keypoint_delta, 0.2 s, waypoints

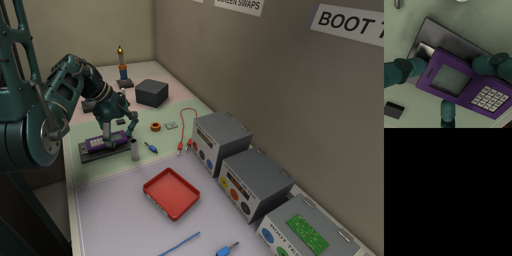R -218 434 499, 0 100 0, -87 0 -50, 59, tips 0 -36 147, 34 19 147, -33 19 147. Base. Camera 468, 4 61 79, 100 -7 0

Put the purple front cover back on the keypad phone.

R500495500504500502496500498t500498503i501501504m499501504 B500500500
